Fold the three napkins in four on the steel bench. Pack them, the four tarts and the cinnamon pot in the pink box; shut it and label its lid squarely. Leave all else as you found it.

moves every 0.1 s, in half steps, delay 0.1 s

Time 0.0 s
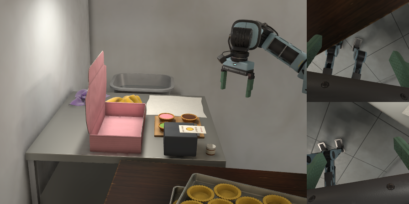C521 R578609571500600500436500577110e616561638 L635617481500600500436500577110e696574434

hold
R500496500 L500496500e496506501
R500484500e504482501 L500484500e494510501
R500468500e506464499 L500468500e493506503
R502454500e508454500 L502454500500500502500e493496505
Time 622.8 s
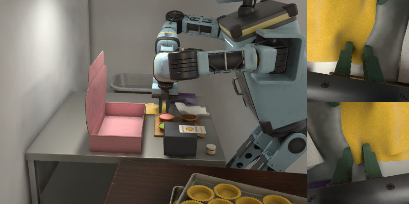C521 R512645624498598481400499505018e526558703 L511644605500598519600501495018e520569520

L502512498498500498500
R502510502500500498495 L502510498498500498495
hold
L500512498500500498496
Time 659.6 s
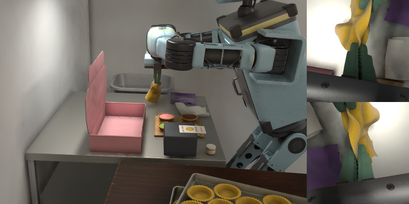C521 R504618636500597474400501505004e536588716 L503616620502596526600499495002e517562529

R483516502501500496500 L484520499499500496500
R479516504 L482518500499500496500
R477516503500500498500 L480518500499500496500
R477518503501500496500 L478520499
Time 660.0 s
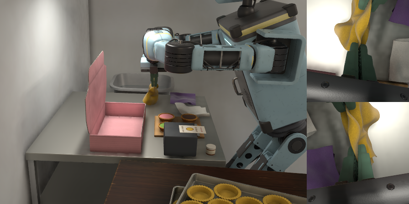C521 R500621636502596474400504505004e536589715 L500619620505596526600496495002e517564530

R477518501 L478520499498500498500
R475518501500500498500 L478522499
R475520503 L478522499498502498500
R475520503 L478522499
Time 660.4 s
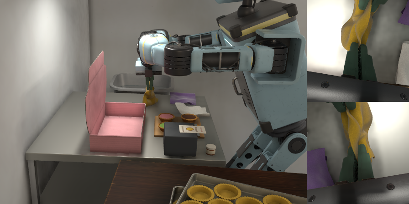C521 R496625636505596474400506505004e535590713 L495623621506596526600494496002e517567532

R473520502 L476524499
R473522502500500500500 L474526498498500500500
R473522502 L476524499
R475520503 L477524501
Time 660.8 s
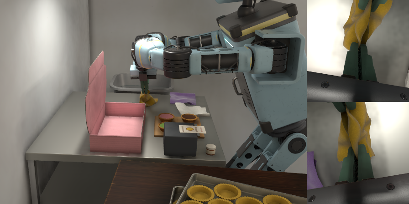C521 R489630637505596473400507505004e534592710 L489628621508596526600493495002e516571536

R477520503502500498500 L478524499498500500500
R479518504 L478522499
R479518504 L478522499e499506514
R479518502500500500500 L480522500498500498500e499506516
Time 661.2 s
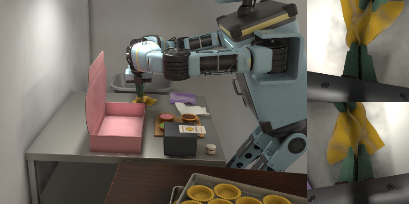C521 R485634637506596474400508505004e533593708 L484632621508596526600493495002e516573538

R481516502 L480522498e499508516
R483514502500500498500 L480522498
R483514502 L482520498
R485514503 L484518499
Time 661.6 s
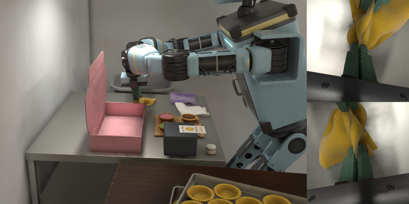C521 R482637637508596473401509505004e532594706 L480636621509596526600492495002e516574541

R487512503 L486516499
R491510502 L488516499
R493510503 L490516498
R493510503 L490514498
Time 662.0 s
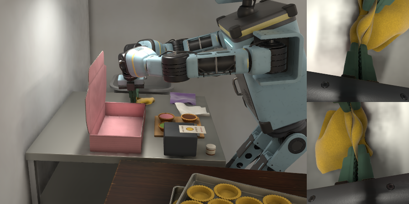C521 R479640637507596473401509505004e531594704 L477639621509596526600492495002e516576544

R493508503 L492512498
R495508503 L494512499
hold
L498506498
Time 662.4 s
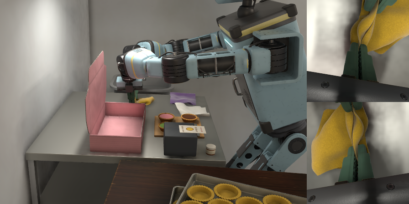C521 R478641637507596473401509505004e531595703 L476641622509596526600492495002e516578545

L498504498498500500500
hold
hold
R500496502 L501500496
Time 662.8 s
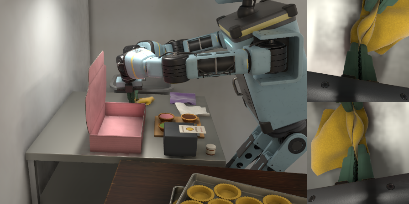C521 R478641637507596473401509505004e531595703 L476641622510596526600491495002e516578546

R503490503502500502500 L505494497500500502500
R505484503e501488513 L509486498
R507480504502500502500 L511482498497500503500
R509476506501500504500 L510476500
